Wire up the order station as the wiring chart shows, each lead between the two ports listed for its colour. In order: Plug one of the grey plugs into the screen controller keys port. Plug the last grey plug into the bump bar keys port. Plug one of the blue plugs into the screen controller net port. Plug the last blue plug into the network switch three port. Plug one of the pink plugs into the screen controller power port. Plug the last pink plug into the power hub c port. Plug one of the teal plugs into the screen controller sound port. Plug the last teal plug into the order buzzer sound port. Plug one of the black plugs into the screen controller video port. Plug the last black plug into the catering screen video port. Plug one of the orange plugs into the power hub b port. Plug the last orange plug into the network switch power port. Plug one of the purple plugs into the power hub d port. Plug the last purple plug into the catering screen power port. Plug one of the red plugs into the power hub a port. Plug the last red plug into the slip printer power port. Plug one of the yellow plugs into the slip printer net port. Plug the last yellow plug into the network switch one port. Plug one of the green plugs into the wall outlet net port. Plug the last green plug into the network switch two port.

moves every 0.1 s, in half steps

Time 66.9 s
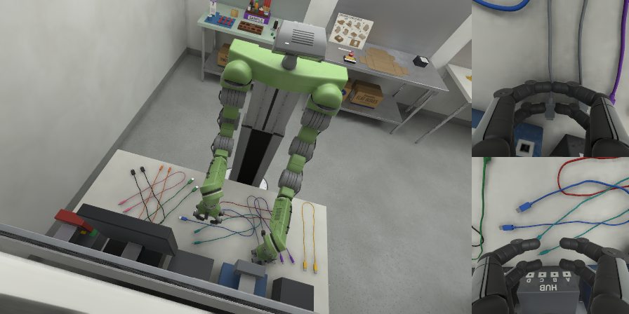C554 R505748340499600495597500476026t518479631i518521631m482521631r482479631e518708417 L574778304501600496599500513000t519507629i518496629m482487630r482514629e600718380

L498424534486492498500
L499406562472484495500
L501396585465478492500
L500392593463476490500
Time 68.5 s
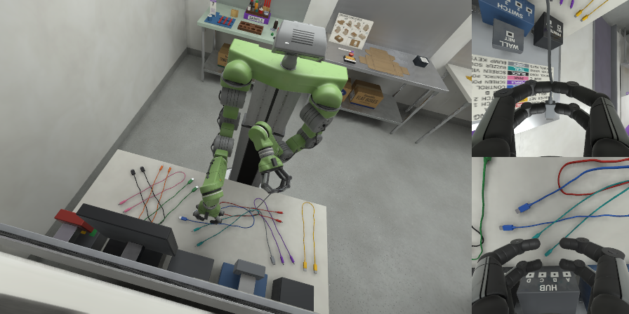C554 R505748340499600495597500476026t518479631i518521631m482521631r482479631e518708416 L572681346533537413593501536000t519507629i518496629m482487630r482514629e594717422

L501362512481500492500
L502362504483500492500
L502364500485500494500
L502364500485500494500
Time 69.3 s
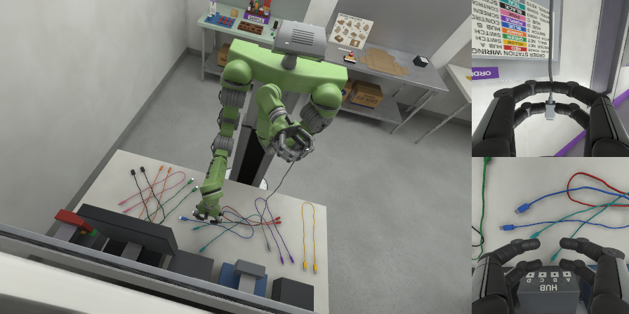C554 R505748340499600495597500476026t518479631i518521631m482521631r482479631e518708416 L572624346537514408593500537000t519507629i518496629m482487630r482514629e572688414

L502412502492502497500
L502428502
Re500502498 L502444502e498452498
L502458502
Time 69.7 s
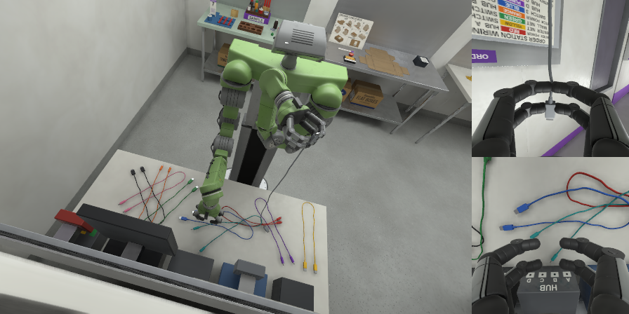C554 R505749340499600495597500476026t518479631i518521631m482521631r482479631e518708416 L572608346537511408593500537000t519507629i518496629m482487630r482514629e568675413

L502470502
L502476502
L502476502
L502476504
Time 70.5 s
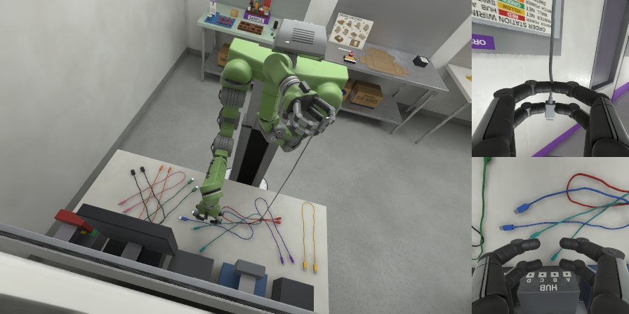C554 R505748340499600495597500476026t518479631i518521631m482521631r482479631e518708416 L572593346537508407593500537000t519507629i518496629m482487630r482514629e566663412

L504394500486502496500
L502394502487502494500
L504412502489500495500
L504438502490500497500
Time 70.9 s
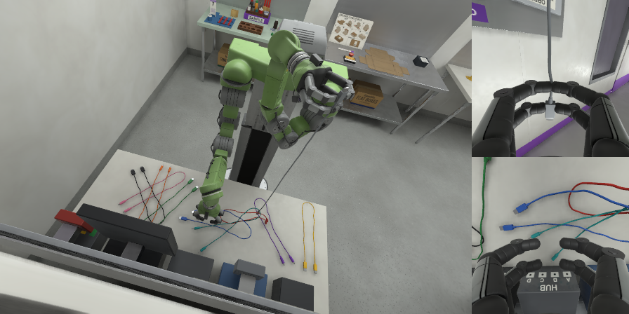C554 R505749340499600495597500476026t518479631i518521631m482521631r482479631e518708416 L572572345537499407593500537000t519507629i518496629m482487630r482514630e564647411

L504464502
hold
hold
hold
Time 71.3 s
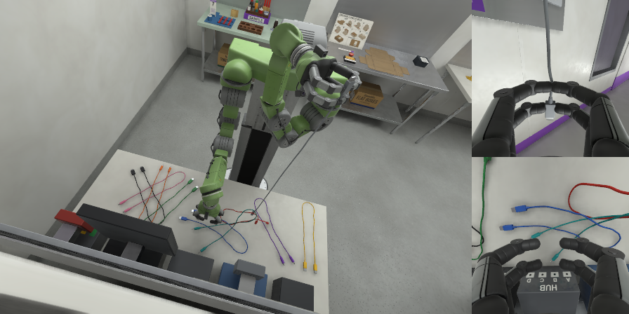C554 R505749340499600495597500476026t518479631i518521631m482521631r482479631e518708416 L572568345537497407593500537000t519507629i518496629m482487630r482514630e564644411

hold
hold
hold
L504500502
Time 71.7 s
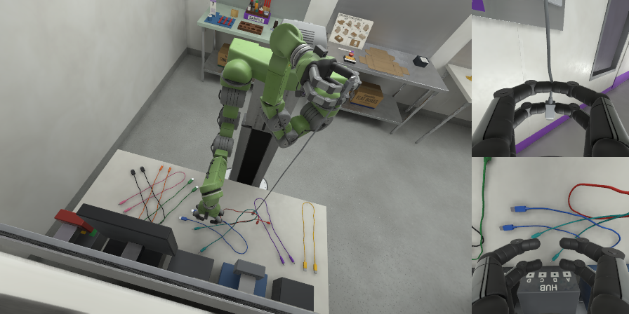C554 R505748340499600495597500476026t518479631i518521631m482521631r482479631e518708416 L572568345537497407593500537000t519507629i518496629m482487630r482514630e564645411

hold
Lr500467472
hold
hold
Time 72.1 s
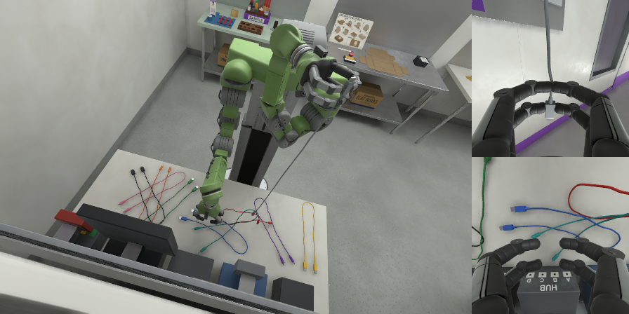C554 R505748340499600495597500476026t518479631i518521631m482521631r482479631e518708416 L572568345537497407593500537000t519507629i518496629m482487630r482514630e564645411

hold
hold
hold
hold
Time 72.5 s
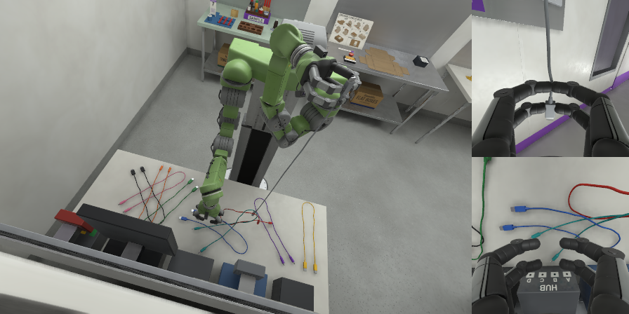C554 R505748340499600495597500476026t518479631i518521631m482521631r482479631e518708416 L572568345537497407593500537000t519507629i518496629m482487630r482514630e564645411

hold
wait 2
Lt500478482
hold
hold
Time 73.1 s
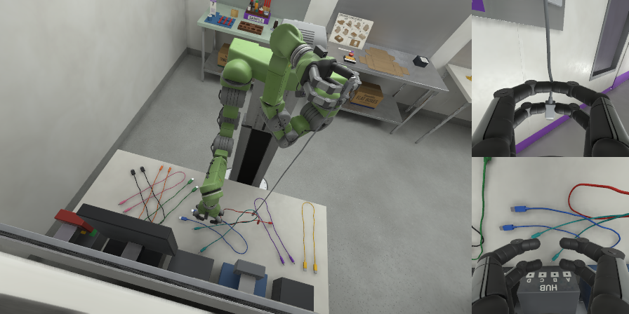C554 R505748340499600495597500476026t518479631i518521631m482521631r482479631e518708416 L572568345537497407593500537000t519507630i518496629m482487630r482514630e564645411

L504470504
L504442504
L506440505
Re500502498 L504464504e512466501
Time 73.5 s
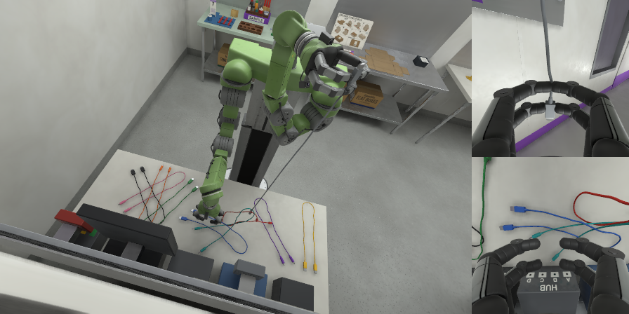C554 R505748340499600495597500476026t518479631i518521631m482521631r482479631e518708416 L572559345537497407593500537000t519507630i518495629m482487630r482514630e565636411

L504512502
L504548502
L504506500
L504452502
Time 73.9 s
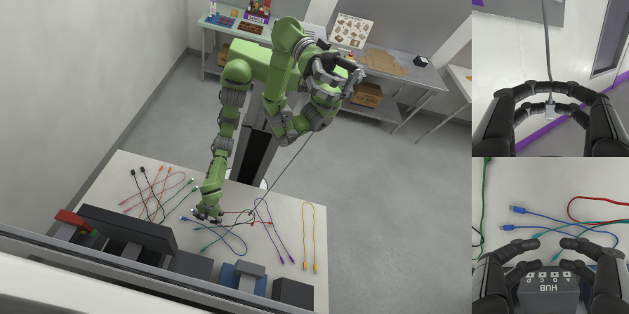C554 R505749340499600495597500476026t518479631i518521631m482521631r482479631e518708416 L572562345537497407593500537000t519507630i518495629m482487630r482514630e565639411

L506484505
L503542506
L502512502
L504456500500500500500
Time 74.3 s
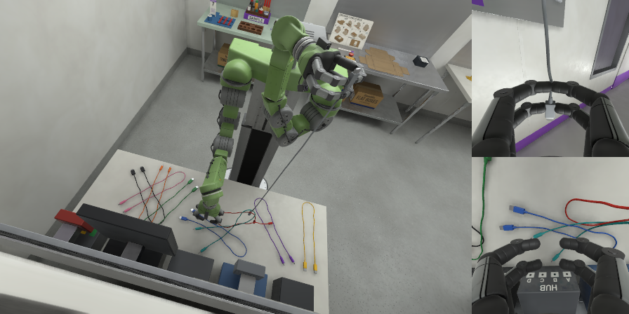C554 R505748340499600495597500476026t518479631i518521631m482521631r482479631e518708416 L572562346536497407593500536000t519507630i518495629m482487630r482514630e565639411

L506486503
L504542504
L502510504
L504450502
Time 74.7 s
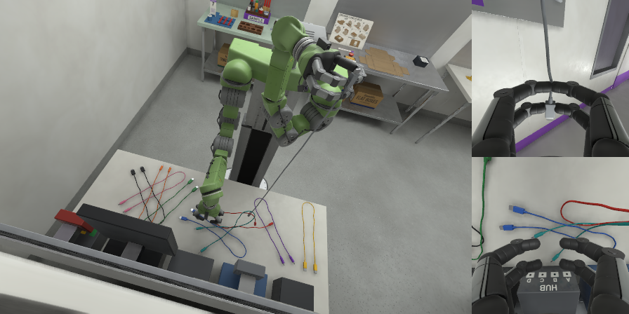C554 R505749340499600495597500476026t518479631i518521631m482521631r482479631e518708416 L572562345536496407593500536000t519507630i518495629m482487630r482514630e565639411

L506466503e512462501
Re500494500 L504514504
L502524502
L504508502
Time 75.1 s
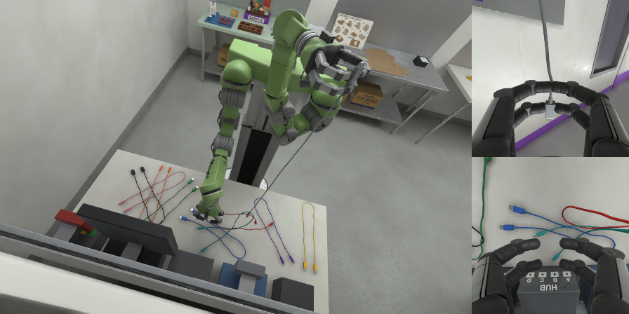C554 R505748340499600495597500476026t518479631i518521631m482521631r482479631e518707417 L572560346536497407593500536000t519507630i518495629m482487630r482514630e566637412

hold
hold
hold
hold
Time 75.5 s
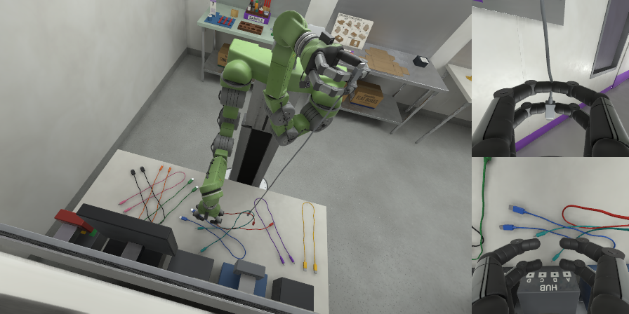C554 R505748340499600495597500476026t518479631i518521631m482521631r482479631e518707417 L572560345537497407593500537000t519507630i518496629m482487630r482514630e566637412

hold
hold
hold
hold
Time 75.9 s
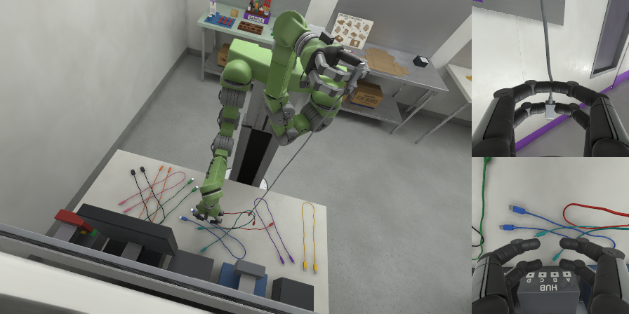C554 R505748340499600495597500476026t518479631i518521631m482521631r482479631e518707417 L572560345537497407593500537000t519507630i518496629m482487630r482514630e566637412

hold
hold
hold
hold
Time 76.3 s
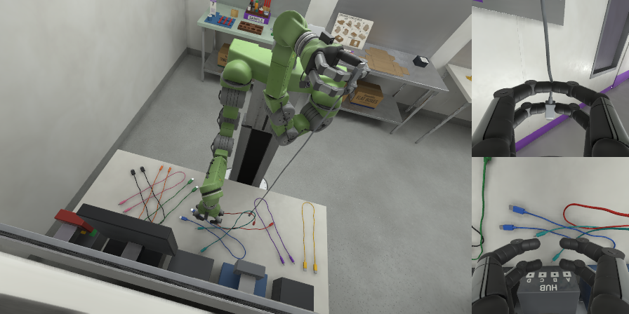C554 R505748340499600495597500476026t518479631i518521631m482521631r482479631e518707417 L572560345537497407593500537000t519507630i518496629m482487630r482514630e566637412

hold
L500478504500484500500
L496466504500468500500
L493504505498456500500
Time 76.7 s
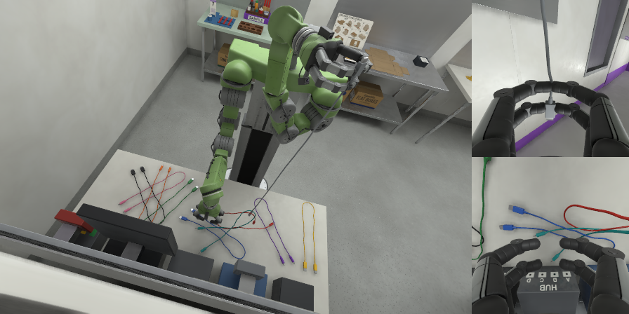C554 R505748340499600495597500476026t518479631i518521631m482521631r482479631e518707417 L572557346547497412588500547000t519507630i518496629m482487630r482514630e565631411

L491548505498450500500
L492524503500452498500
L496470502500456500500
L502446504500462502500
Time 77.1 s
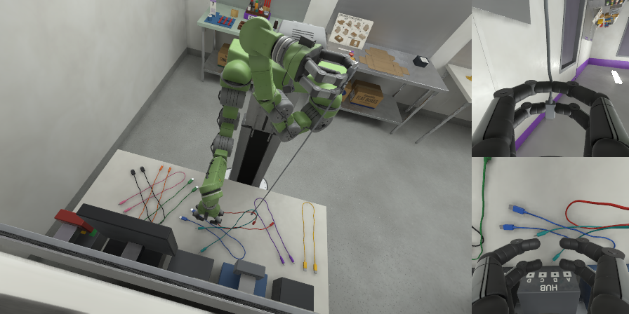C554 R505749340499600495597500476026t518479631i518521631m482521631r482479631e518707417 L570559346574496432568500574000t519507630i518496629m482487630r482514630e561626407

L501492508500472500500e492464479
L501540508500484500500e478538479
L494514503500512500500
L492456501500540500500
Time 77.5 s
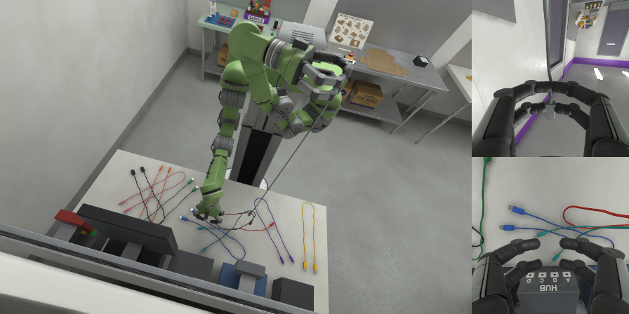C554 R505749340499600495597500476026t518479631i518521631m482521631r482479631e518708417 L569560347580496440560500580000t519507630i518496629m482487630r482514630e559625405

L497470508500554500500
L499528512500558500500
L497526508498560500500
L498466502500562502500e510504515
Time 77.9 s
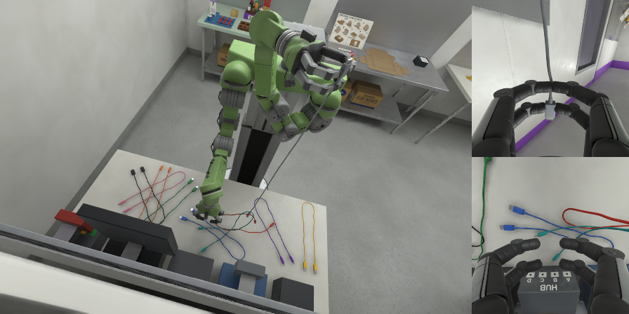C554 R505748340499600495597500476026t518479631i518521631m482521631r482479631e518708417 L566560347549496413587500550000t519507630i518496629m482487630r482514630e560634412

L496460502500566502500
L495516506500568500500
L495526508500554500500
L495468506500532500500
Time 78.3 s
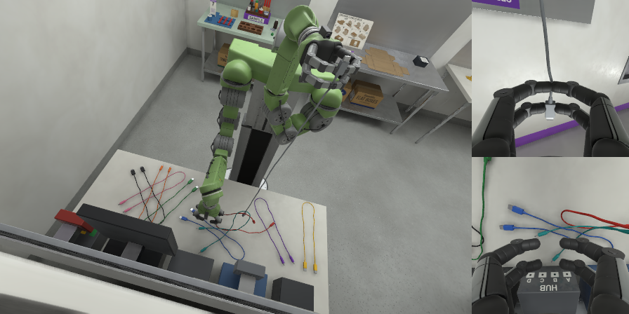C554 R505748340499600495597500476026t518479631i518521631m482521631r482479631e518707417 L563559347507496400600500507000t519507630i518495629m482487630r482514630e564638412

L493460505500504500500
L491518507500476500500
L487540505500460500500
L492504503500454500500
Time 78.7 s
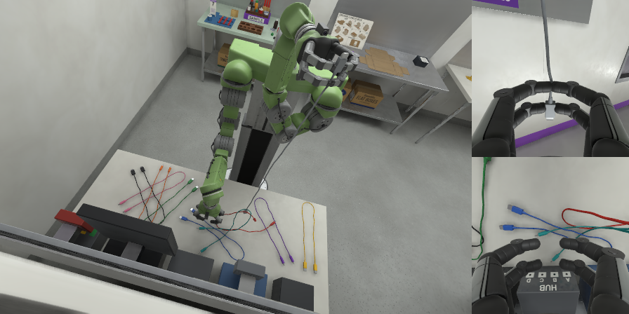C554 R505748340499600495597500476026t518479631i518521631m482521631r482479631e518707417 L562558348517497402599500517000t519507630i518496629m482487630r482514630e561637414

L500476502500462500500
L506480503500476500500
L508494505498488500500
L508498505
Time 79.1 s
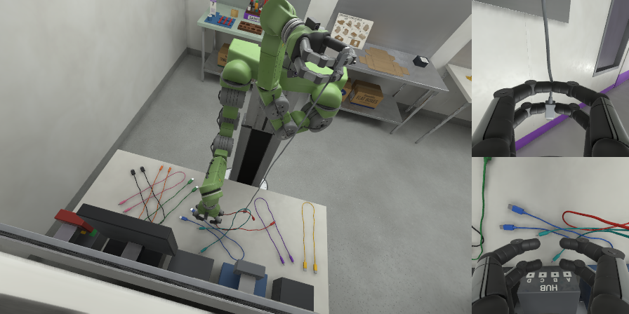C554 R505749340499600495597500476026t518479631i518521631m482521631r482479631e518707417 L562555348536496407593500536000t519507630i518495630m482487630r482514630e559631414

hold
hold
hold
hold
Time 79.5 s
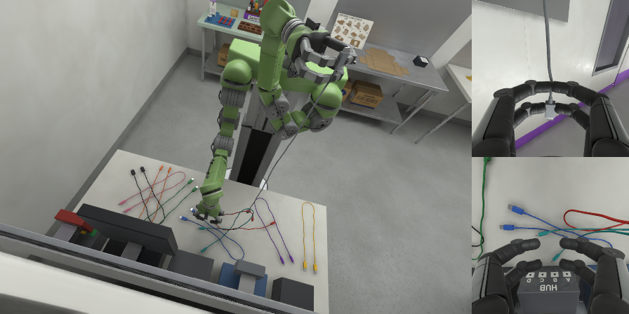C554 R505748340499600495597500476026t518479631i518521631m482521631r482479631e518707417 L562555348536496407593500536000t519507630i518495630m482487630r482514630e559632414

hold
hold
hold
hold
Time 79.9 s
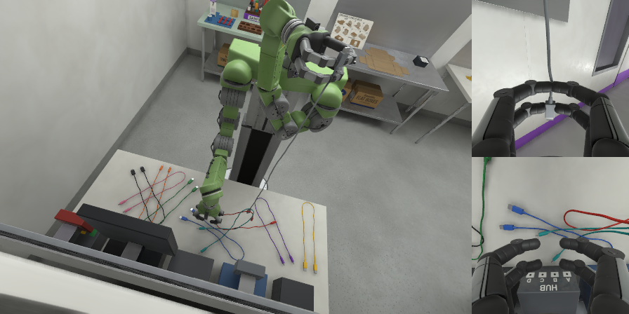C554 R505748340499600495597500476026t518479631i518521631m482521631r482479631e518707417 L562555348536496407593500536000t519507630i518495630m482487630r482514630e559632414

hold
hold
hold
hold
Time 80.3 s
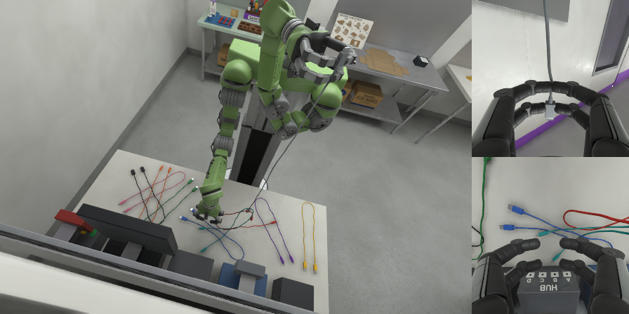C554 R505749340499600495597500476026t518479631i518521631m482521631r482479631e518707417 L562555348536496407593500536000t519507630i518495630m482487630r482514630e559632414

hold
hold
hold
hold
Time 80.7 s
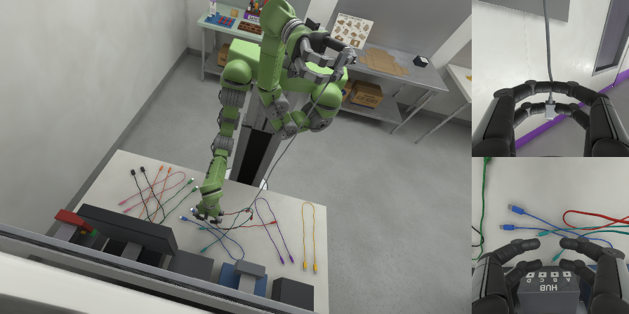C554 R505748340499600495597500476026t518479631i518521631m482521631r482479631e518707417 L562555348536496407593500536000t519507630i518495630m482487630r482514630e559632414

hold
hold
hold
hold
